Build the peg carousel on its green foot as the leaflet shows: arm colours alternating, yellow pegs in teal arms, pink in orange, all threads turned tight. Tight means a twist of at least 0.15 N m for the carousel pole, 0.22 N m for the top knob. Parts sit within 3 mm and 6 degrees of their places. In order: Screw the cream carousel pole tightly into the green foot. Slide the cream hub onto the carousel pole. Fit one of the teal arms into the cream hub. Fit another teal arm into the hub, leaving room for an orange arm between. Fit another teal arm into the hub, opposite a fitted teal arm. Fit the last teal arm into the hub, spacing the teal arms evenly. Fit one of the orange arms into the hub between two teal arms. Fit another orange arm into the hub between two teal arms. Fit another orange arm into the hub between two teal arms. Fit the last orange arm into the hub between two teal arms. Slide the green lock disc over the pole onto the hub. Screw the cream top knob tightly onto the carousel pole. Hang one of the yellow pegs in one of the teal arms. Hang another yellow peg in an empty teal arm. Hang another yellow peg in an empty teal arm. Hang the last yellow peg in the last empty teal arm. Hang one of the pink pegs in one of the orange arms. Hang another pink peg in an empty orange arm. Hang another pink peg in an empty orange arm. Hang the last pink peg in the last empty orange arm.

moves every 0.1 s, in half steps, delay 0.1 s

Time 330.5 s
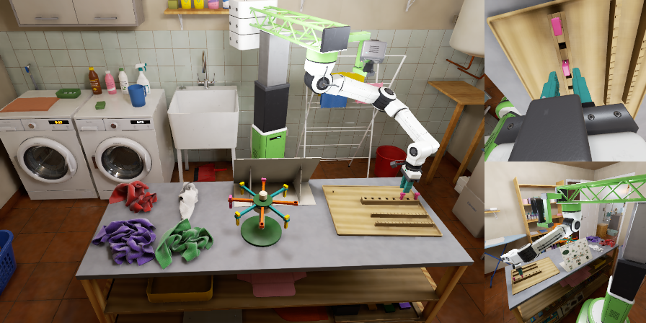C534 R705747553500600500500500400026e681656626

R499534498
R499522498500500500474
R500512500
R500506500
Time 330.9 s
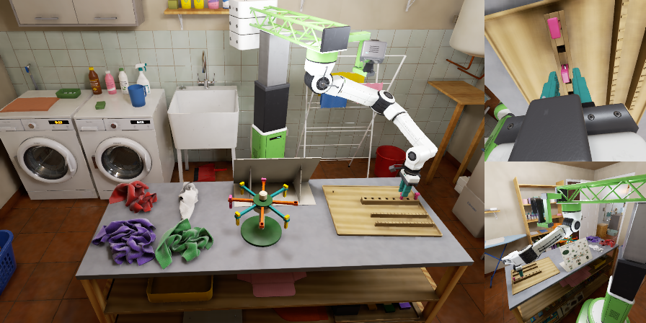C534 R705753553500600500500500400026e680660624

hold
hold
hold
hold
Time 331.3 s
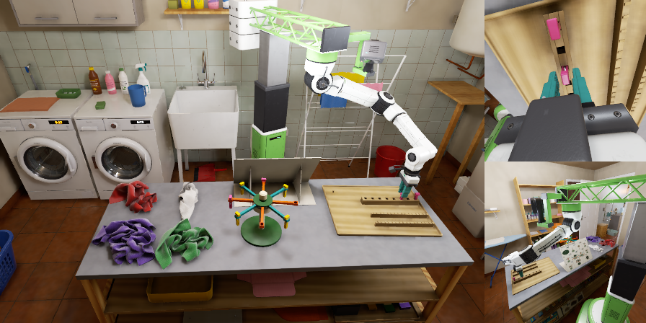C534 R705754553500600500500500400026e680660623

hold
hold
hold
R500480500e506484500
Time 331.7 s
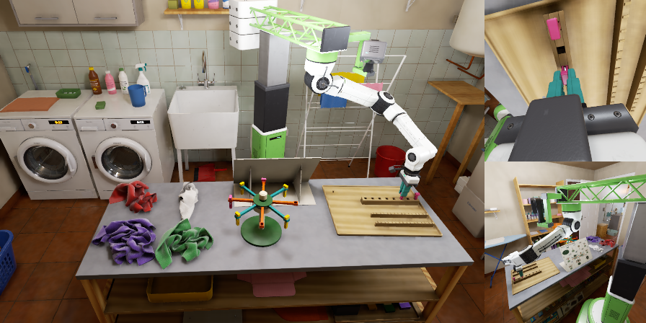C534 R705754553500600500500500400011e680660623

R500462500e509472508
R501450502e510466511
R498448501
R490452495
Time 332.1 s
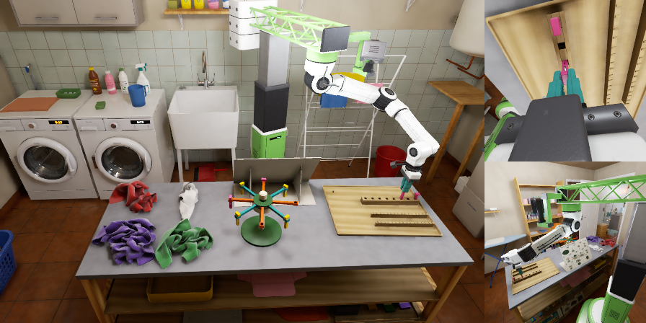C534 R705746553500600500500500400011e681656625

R477460488
R453464477
R426466465
R403466453e507480470
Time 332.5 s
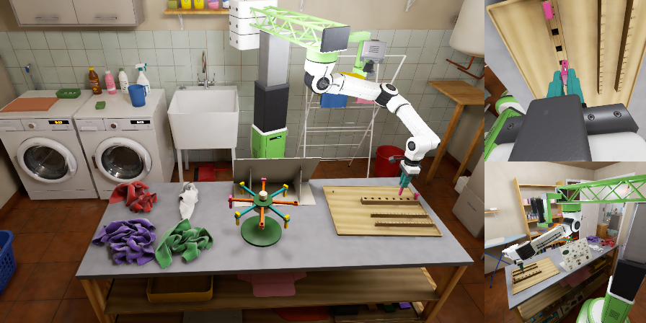C534 R699738550500600500500500400011e682651626

R391468449e507480458
R387470448501502502500e505488450
R386472446e502494441
R386472446
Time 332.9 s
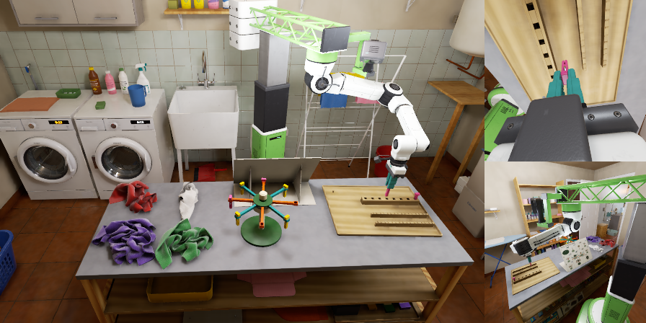C534 R674731538500600500499500400011e684647618

R386472446500502500500
R387472448e491498419
R386472446e486496410
R386472446500502500500e480496406
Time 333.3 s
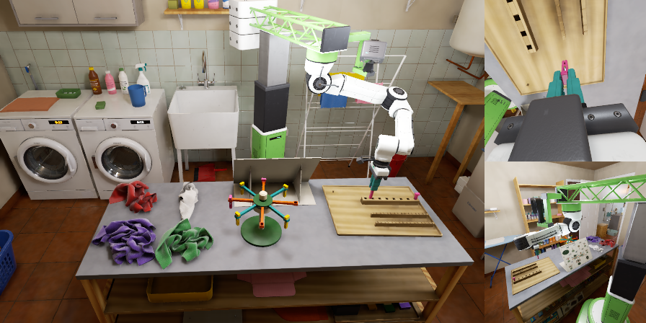C534 R649725527500600500498500400011e683647602

R386474446e473500404
R386472446e464502400
R386472446501502502500e457500400
R388472446e449496399
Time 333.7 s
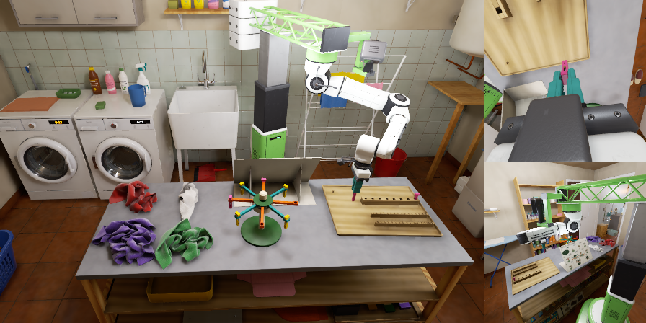C534 R625719515500600500497500400011e677646581

R389472448e441496401
R387472448498502501500e433494404
R386472446e426492406
R386472446e419490411
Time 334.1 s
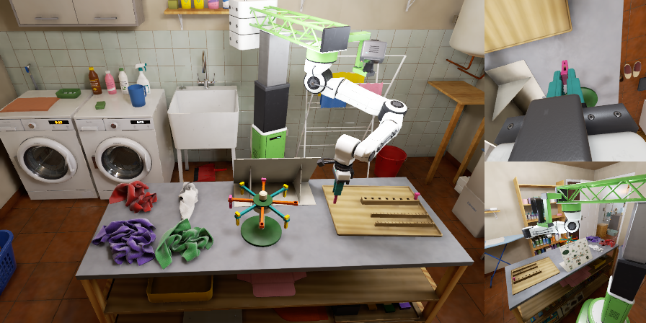C534 R600713503500600500495500400011e664645559

R386472446500502500500e415490418
R386474446e406492423
R386474446498502501500e402490431
R386474446498502501500e398486438
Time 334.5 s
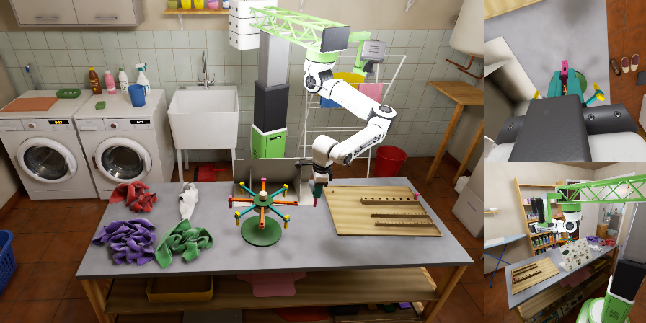C534 R575707492500600501494501400011e645643541

R387476448e394484446
R386480446498502501500e383484449
R385484444e378490460
R385488444e370492468
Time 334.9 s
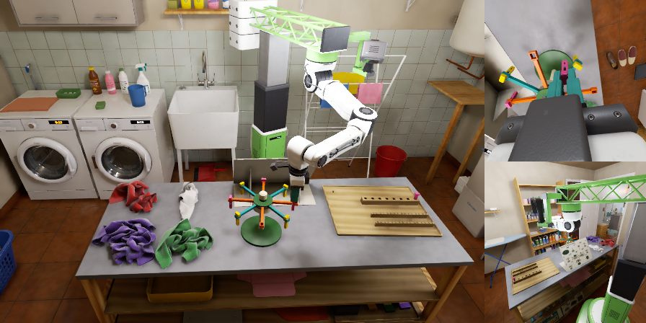C534 R554703482500600501493501400011e621640528

R386494446498502501500e365488478
R399504453
R418510459
R449516472
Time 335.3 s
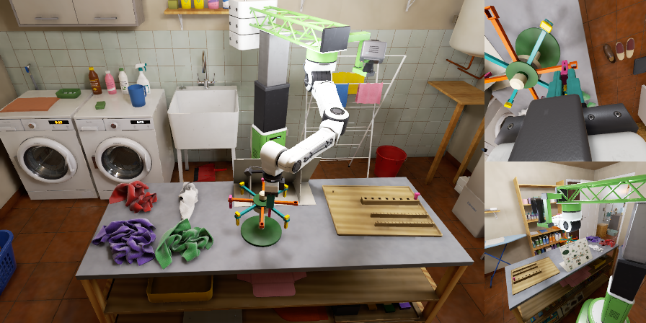C534 R527702470500600501492501400011e592638523

R474520485
R494514494
R499506498
hold
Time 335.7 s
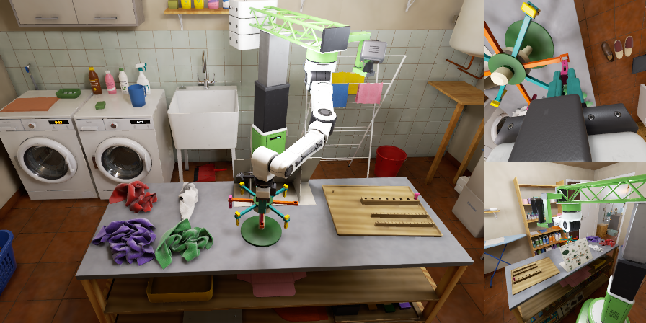C534 R522705467500600500492500400011e581640524

hold
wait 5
R503502501
R503506501
R500508500
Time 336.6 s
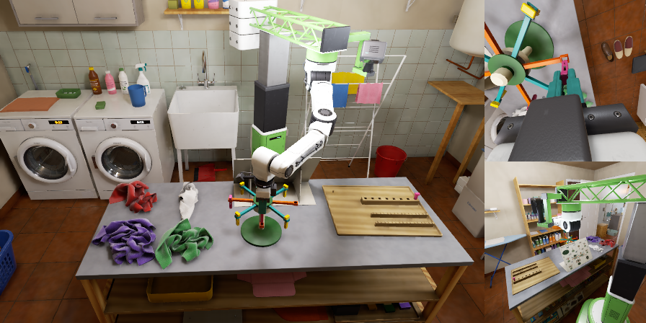C534 R522706467500600500492500400011e581640524

R500510500
R500510500
R500510500500498500500
R500508500
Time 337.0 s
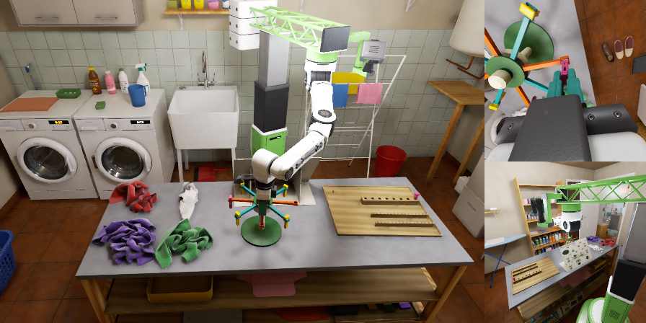C534 R522708467500600500492500400011e581641525

R500508500
R500510500
R500510500
R501506502
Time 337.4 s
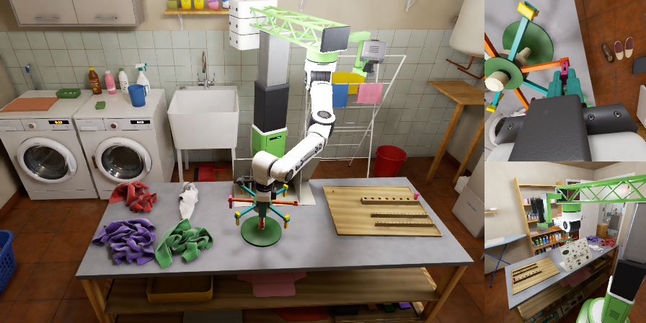C534 R522710467500600500493500400011e580642525

R501502502
hold
R500500500
hold
R498508501
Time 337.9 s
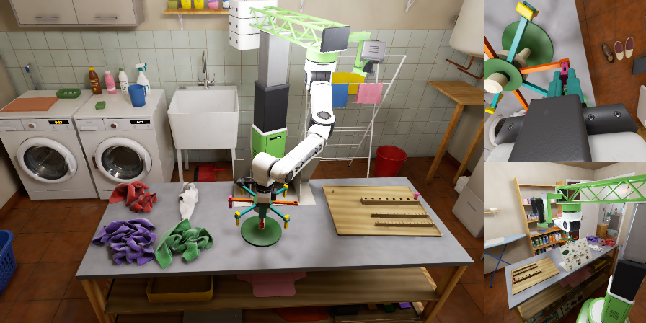C534 R523711467500600500493500400011e581643525

R500520500
R500532500
R500536500
R500536500
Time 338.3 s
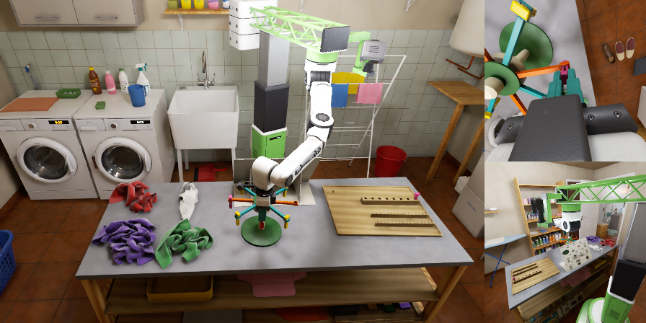C534 R522716467500600500493500400011e579645525

R501528502
R500518500500500500515
R500510500
hold
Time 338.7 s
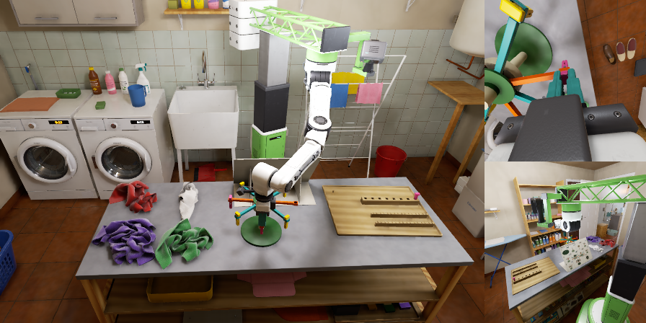C534 R522722467500600500493500400011e578649526

R500500500
hold
hold
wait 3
R501482502
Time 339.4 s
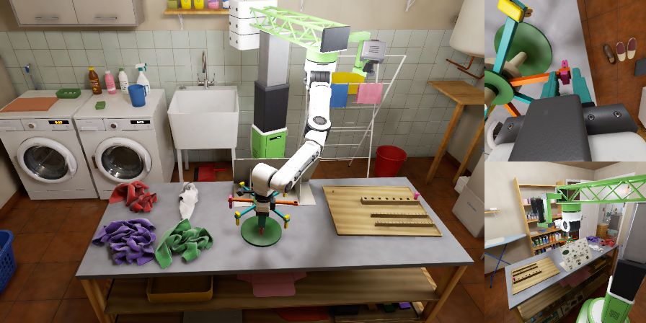C534 R522722467500600500493500400026e577649526

R503464501
R513462506e528474489
R527472512e550484492
R558484523e586494493
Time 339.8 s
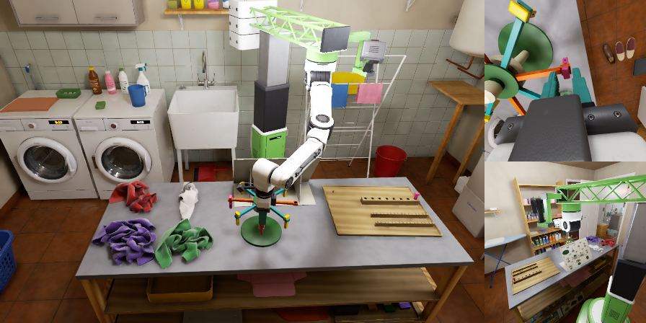C534 R523717467500600500493500400026e581646525

R583494536
R605504544
R615510549e635508520
R618514552
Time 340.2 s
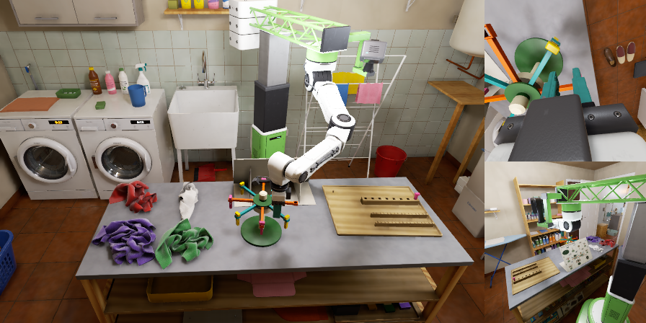C534 R540715474500600499493499400026e604646525

R618514552502498499500
R618516552e617512549
R619518550e610506555
R619518550e604506561
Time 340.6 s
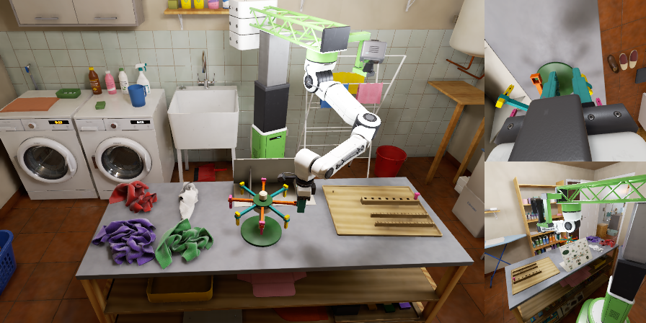C534 R565718485500600500494500400026e631648534

R617518551502498499500e600504569
R618518552e593506575
R617518551e587504581
R617518551500498500500e580502586
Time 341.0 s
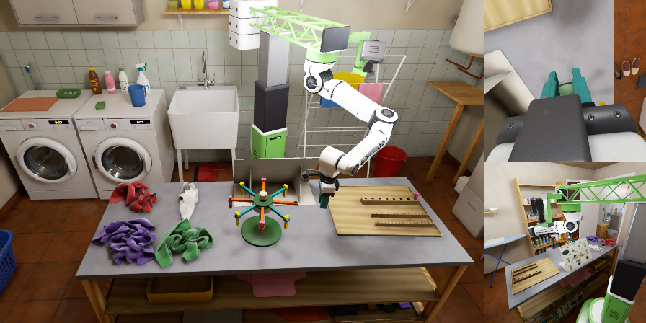C534 R591722496500600500495500400026e653649548

R617518551e572500588
R617518551e565500590
R615516551e557498591
R615516551502498499500e550496591
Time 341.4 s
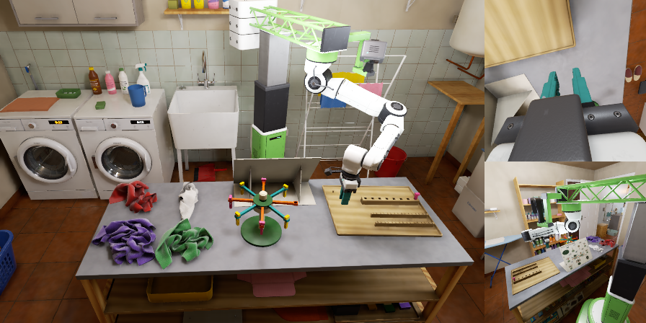C534 R616726507500600500496500400026e669650568

R617518551e545494593
R617518549500498500500e535496590
R617516551e528498588
R615516549e523498583
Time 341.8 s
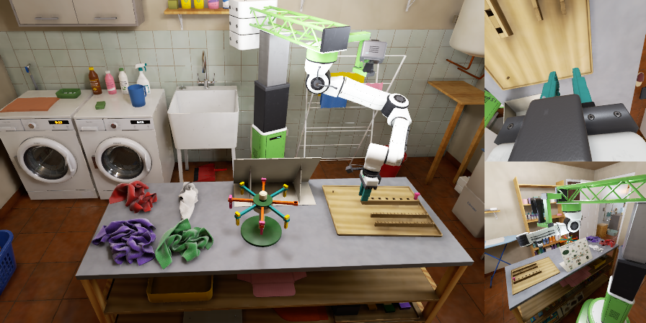C534 R641730518500600500497500400026e679649588

R617518551e517498579
R617518551500498500500e512498570
R615518551e508500563
R615516549499498498500e504504558
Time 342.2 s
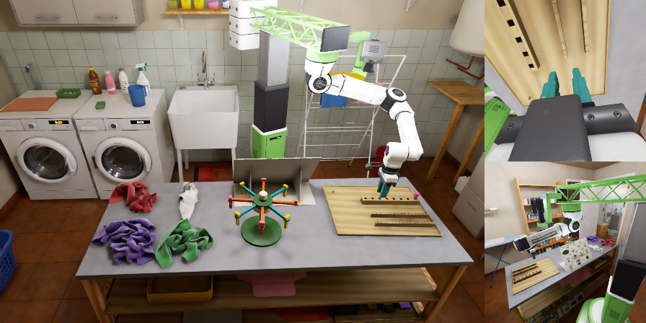C534 R667734528499600500498500400026e683648605

R617516549e501504550
R617518551500498500500e500506538
R615518551e498510532
R615518551e498512520
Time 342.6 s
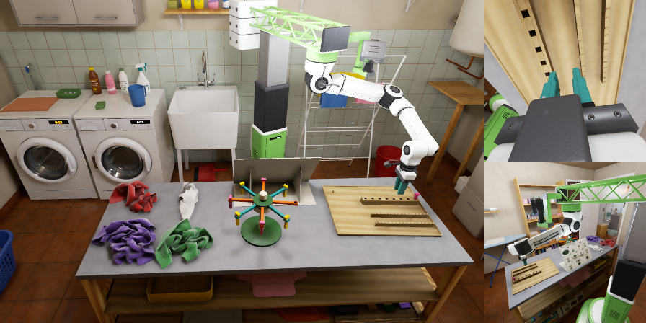C534 R692738539499600500499500400026e683649616

R612520548
R600522541499498498500
R581524535
R551524521
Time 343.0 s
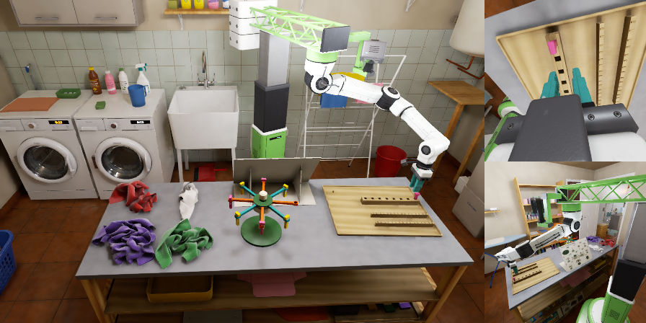C534 R716742550499600500500500400026e682653619

R524524509
R507514502
R502504499
hold
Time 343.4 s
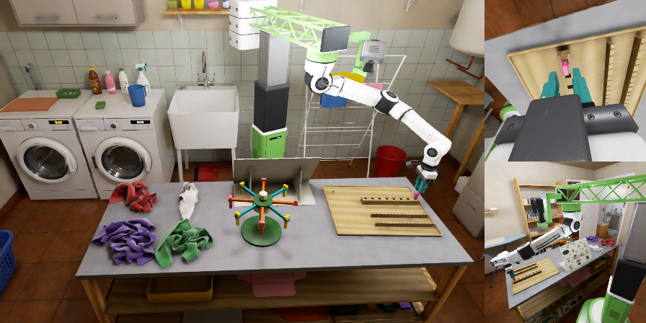C534 R723747553500600500500500400026e681657617

hold
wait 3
R497500499
hold
hold
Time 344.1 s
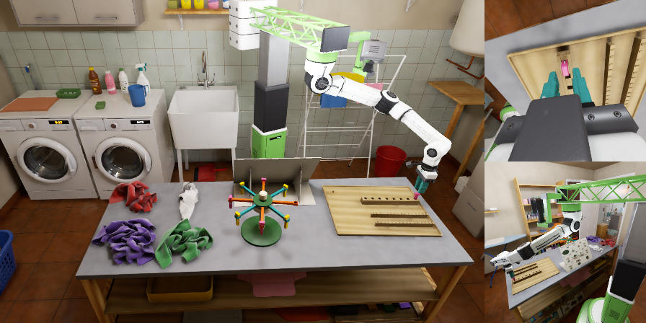C534 R723747553500600500500500400026e681657617

hold
R501516502
R499532503
R498532501e496514487
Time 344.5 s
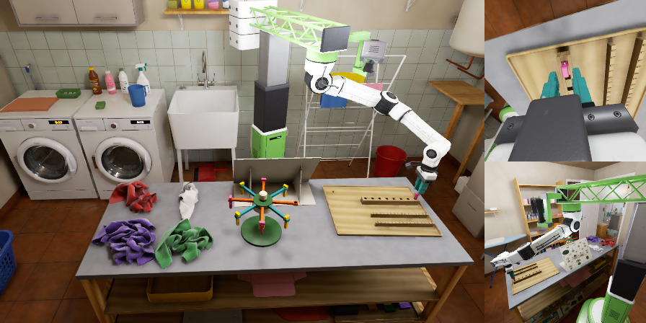C534 R723749553500600500500500400026e681658616

R500522500502500499474
R500512500
R498506501500500500500
R500500500
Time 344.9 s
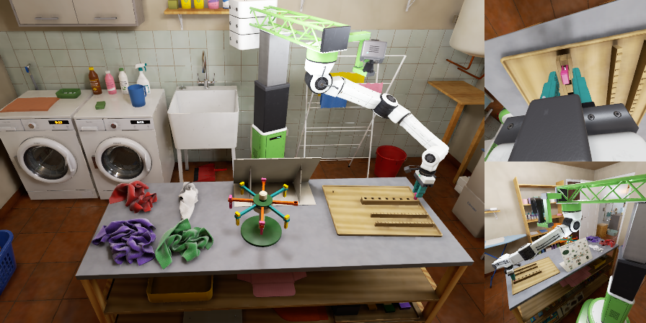C534 R723754553500600500500500400026e680660614

R500500500
hold
hold
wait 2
R500480500
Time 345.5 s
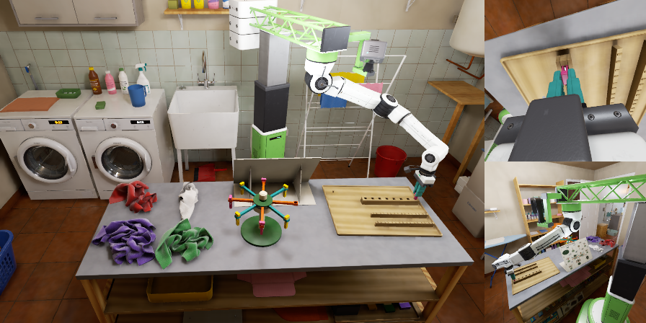C534 R723754553500600500500500400011e680660614

R500460500
R501448502
R498446501
R489454493500502500500
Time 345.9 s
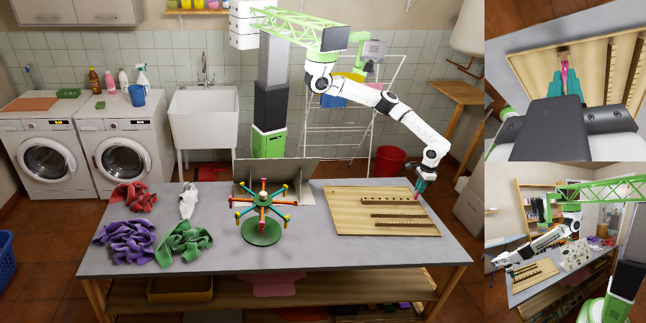C534 R723747553500600500500500400011e681657617

R477464480500506500500e507474502
R452474461501520502500e506478487
R427480442500540500500e505482477
R406488429500568500500e502488468
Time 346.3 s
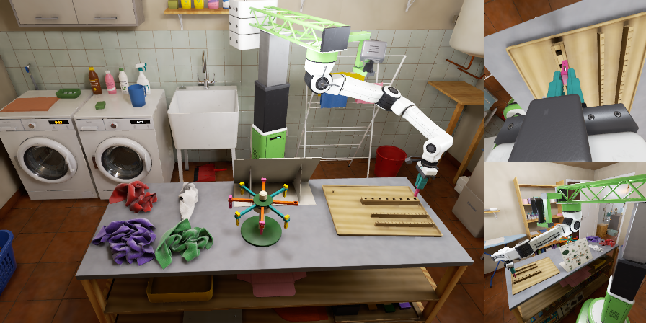C534 R719739550500600500496500400011e683651617

R396492426500594500500e501492458
R393494427501606502500e499490452
R391494430501610502500e497494444
R389494435500610500500e494494443
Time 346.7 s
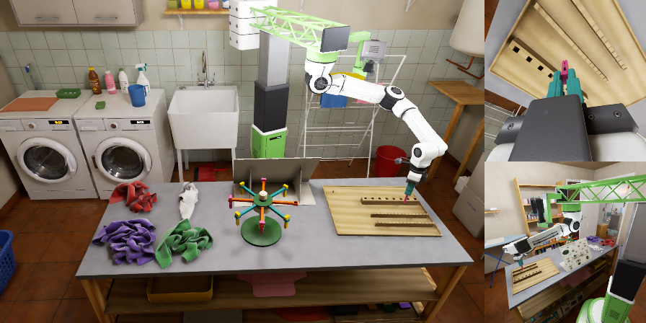C534 R696737533500600500435500424011e683649609

R386496440500610500500e492494442
R385494443500610500500e489490432
R384492445500612500500e485490427
R383486449501612502500e481492428
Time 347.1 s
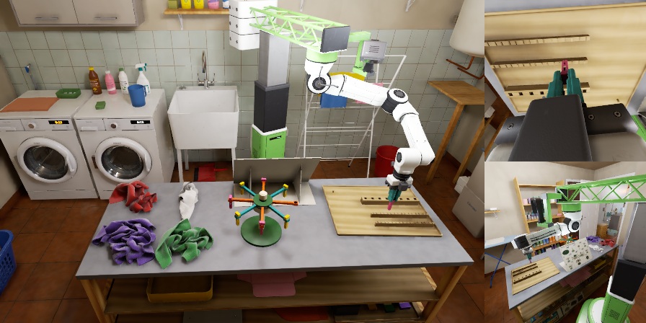C534 R671736519500600500400500497011e681647595

R380482455501610502500e477492430
R379476457500610500500e474484426
R380472461498610501500e472478427
R380466465499610503500e468478428
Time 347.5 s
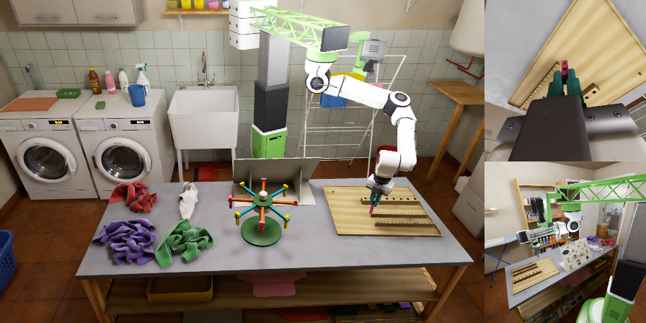C534 R646732509500600500431500572011e677644580

R381460471501610502500e462480426
R381456475500612500500e457472426
R382454479500612500500
R381454482500610500500
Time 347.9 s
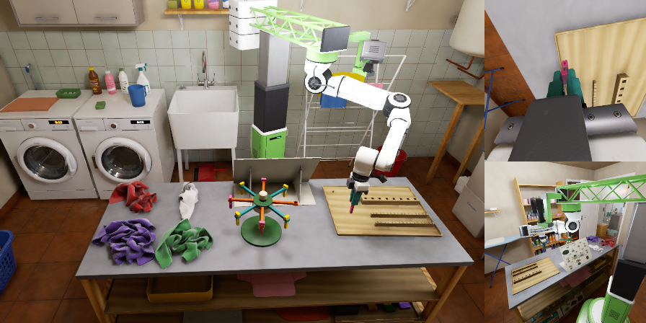C534 R620724502500600500507500600011e669639563

R381452484500610500500e442476430
R379452489500610500500e439474434
R380452492501610502500e430474434
R379454497501604502500e428474439
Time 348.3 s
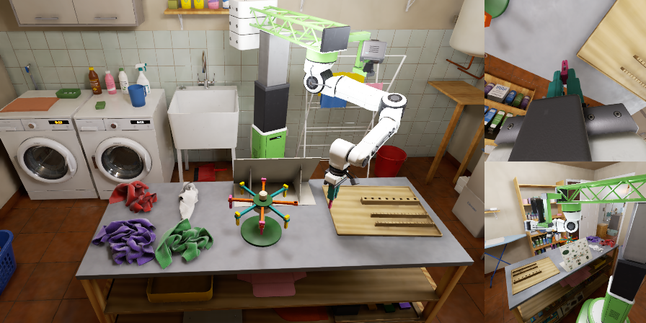C534 R594714499500600500579500562011e656634548

R380454499498592501500
R391464501498566501500
R411478504501538502500
R440492503501516502500
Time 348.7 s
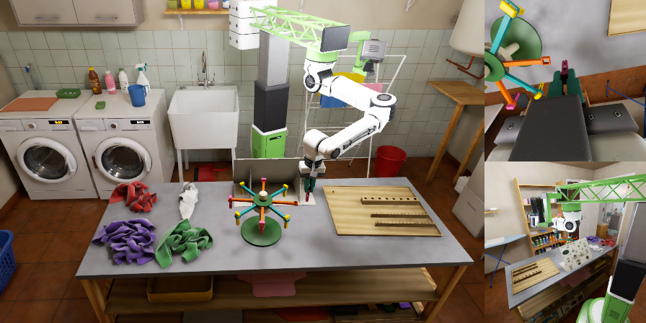C534 R568705499500600500600500500011e640629536

R467508502500504500500
R485510500
R496504501500500500500e492496496
hold
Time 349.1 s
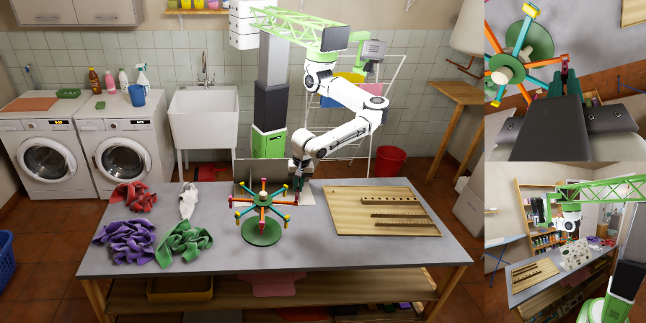C534 R560705499500600500600500493011e633631533

hold
hold
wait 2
R503498501
hold
